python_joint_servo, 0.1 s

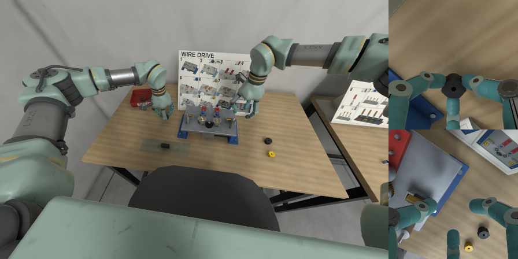R joints 107 28 -113 90 -101 90 -62, 542 -149 129, 0 0 -100, 5 -100 0, 48, tips 0 -32 146, 27 16 146, -27 16 147. L joints 88 39 -96 93 -123 99 105, 534 221 48, 0 0 -100, 15 99 0, 24, tips 0 21 145, 17 -9 145, -18 -10 145. Torso joints 316. Base. Camera 101 11 542, 59 8 -80, 14 -99 0
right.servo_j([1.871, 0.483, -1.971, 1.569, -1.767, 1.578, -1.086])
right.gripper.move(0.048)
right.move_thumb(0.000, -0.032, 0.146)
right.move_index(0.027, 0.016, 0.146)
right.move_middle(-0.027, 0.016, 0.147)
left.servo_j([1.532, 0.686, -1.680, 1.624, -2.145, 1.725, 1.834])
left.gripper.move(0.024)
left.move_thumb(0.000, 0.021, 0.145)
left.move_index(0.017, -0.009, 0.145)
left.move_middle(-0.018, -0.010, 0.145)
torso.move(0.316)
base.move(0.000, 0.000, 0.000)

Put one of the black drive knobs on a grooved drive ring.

right.servo_j([1.874, 0.658, -2.036, 1.711, -1.808, 1.513, -1.373])
right.move_thumb(0.000, -0.031, 0.146)
left.servo_j([1.623, 0.613, -1.650, 1.578, -2.115, 1.838, 1.924])
left.gripper.move(0.010)
left.move_thumb(0.000, -0.002, 0.133)
left.move_index(-0.011, 0.007, 0.125)
left.move_middle(0.011, 0.006, 0.126)
